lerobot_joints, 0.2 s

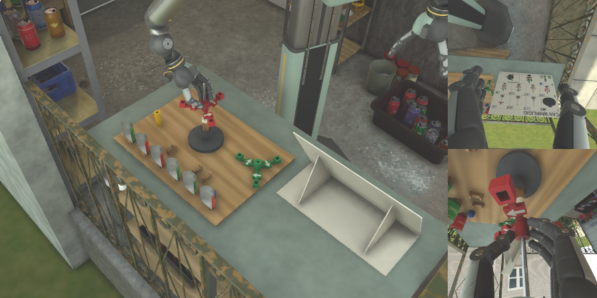R joints 133 65 101 99 67 26 -22, 146 -581 201, 38 40 -84, -71 71 2, 23, tips 0 -21 146, 23 17 147, 0 19 148, -23 17 146. L joints 128 2 -110 93 -69 37 23, 481 -48 448, 0 0 -100, 93 37 0, 126, tips 0 76 145, 23 -74 147, 0 -74 147, -23 -74 147. Torso joints 887. Camera 1229 -951 1232, -62 25 -75, 38 92 0
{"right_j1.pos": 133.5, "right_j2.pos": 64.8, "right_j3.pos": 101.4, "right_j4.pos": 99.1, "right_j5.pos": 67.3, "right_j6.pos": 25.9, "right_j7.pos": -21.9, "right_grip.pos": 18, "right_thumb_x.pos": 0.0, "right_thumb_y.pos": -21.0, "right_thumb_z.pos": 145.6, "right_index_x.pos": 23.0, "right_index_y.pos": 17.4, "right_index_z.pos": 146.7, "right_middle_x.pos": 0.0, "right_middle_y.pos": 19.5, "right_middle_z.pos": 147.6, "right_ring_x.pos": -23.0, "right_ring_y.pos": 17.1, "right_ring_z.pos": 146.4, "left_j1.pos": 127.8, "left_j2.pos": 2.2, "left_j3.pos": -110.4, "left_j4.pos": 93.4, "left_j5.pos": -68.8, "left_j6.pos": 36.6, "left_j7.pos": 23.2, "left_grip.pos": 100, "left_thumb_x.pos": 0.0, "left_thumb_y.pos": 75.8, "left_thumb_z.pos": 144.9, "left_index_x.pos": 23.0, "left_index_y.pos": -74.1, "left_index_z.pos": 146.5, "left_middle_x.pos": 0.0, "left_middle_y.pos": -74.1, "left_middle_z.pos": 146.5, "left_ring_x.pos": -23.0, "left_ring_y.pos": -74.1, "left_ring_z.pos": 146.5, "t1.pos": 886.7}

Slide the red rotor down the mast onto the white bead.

{"right_j1.pos": 132.7, "right_j2.pos": 68.1, "right_j3.pos": 105.2, "right_j4.pos": 96.6, "right_j5.pos": 63.8, "right_j6.pos": 25.6, "right_j7.pos": -22.8, "right_grip.pos": 6, "right_thumb_x.pos": 0.0, "right_thumb_y.pos": -18.8, "right_thumb_z.pos": 144.8, "right_index_x.pos": 23.0, "right_index_y.pos": 17.8, "right_index_z.pos": 146.7, "right_middle_x.pos": 0.0, "right_middle_y.pos": 16.0, "right_middle_z.pos": 146.6, "right_ring_x.pos": -23.0, "right_ring_y.pos": 17.2, "right_ring_z.pos": 146.4, "left_j1.pos": 127.9, "left_j2.pos": 2.3, "left_j3.pos": -110.5, "left_j4.pos": 93.4, "left_j5.pos": -68.9, "left_j6.pos": 36.6, "left_j7.pos": 23.1, "left_grip.pos": 100, "left_thumb_x.pos": 0.0, "left_thumb_y.pos": 75.8, "left_thumb_z.pos": 144.9, "left_index_x.pos": 23.0, "left_index_y.pos": -74.1, "left_index_z.pos": 146.5, "left_middle_x.pos": 0.0, "left_middle_y.pos": -74.1, "left_middle_z.pos": 146.5, "left_ring_x.pos": -23.0, "left_ring_y.pos": -74.1, "left_ring_z.pos": 146.5, "t1.pos": 886.7}
